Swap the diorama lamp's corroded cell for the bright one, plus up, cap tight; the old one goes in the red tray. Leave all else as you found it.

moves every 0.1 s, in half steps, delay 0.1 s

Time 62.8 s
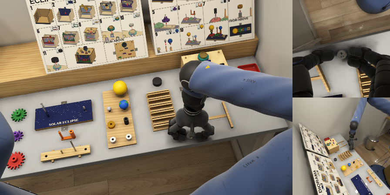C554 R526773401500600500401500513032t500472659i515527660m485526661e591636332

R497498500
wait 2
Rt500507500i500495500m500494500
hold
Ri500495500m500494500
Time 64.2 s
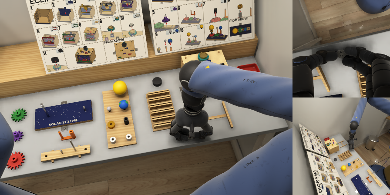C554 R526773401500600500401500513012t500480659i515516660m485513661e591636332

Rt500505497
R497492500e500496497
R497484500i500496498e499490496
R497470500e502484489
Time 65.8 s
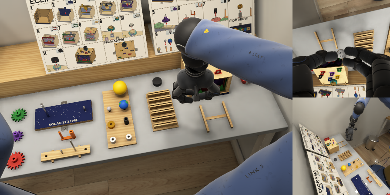C554 R530728418509597522401507508012t500480659i515516660m485514660e586611320

R514486578536490482500e503508505
R514488578533490484500e505514507
R516492579527490486500e506522513
R517498581510490493500e498520528
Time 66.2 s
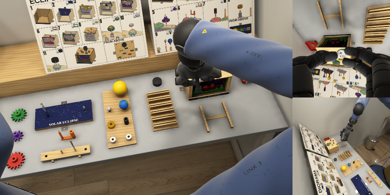C554 R534725438517588544402518503012t500480659i515516660m485514660e586613323

R518502585488490504500e482512551
R519506587471490508500e466508573
R518508585465490510500e454508588
R517510583465490510500e442512599
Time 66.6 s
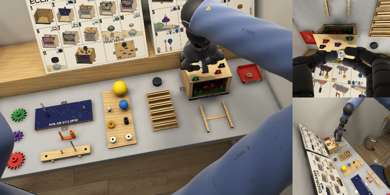C554 R539728456508597525401511492012t500480659i515516660m485513660e578614338

R518508585465490510500e431514607
R517514581467490509500e418522616
R516518579471492508500e411528616
R511528561481496504500
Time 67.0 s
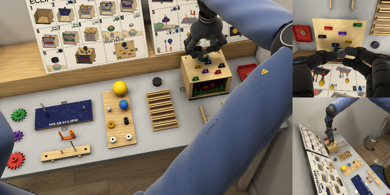C554 R542731470500600504401501485012t500480659i515516660m485513660e561617362

R505536535493498500500
R502534510
R500524500
R497512500
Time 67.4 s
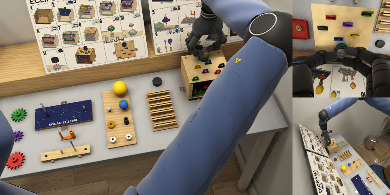C554 R544739475500600500401500484012t500480659i515516660m485513660e557623369

hold
hold
hold
hold
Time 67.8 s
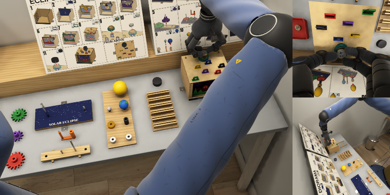C554 R543739475500600501401500484012t500480659i515516660m485513660e557623369

R496502501
R494506502
R494506502
R497504500
R497504500
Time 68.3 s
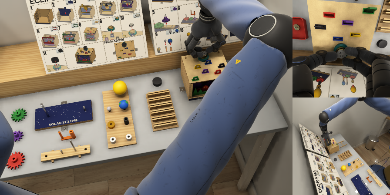C554 R543741476500600501401500484012t500480659i515516660m485513660e557624370

R497502500
R497502500
R499502498
hold
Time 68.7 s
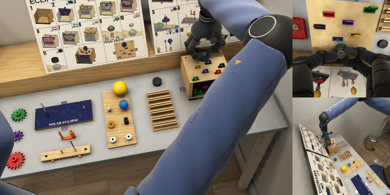C554 R543742476500600501401500484012t500480659i515516660m485513660e557625370

hold
R497498500
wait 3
R497496500
hold
hold
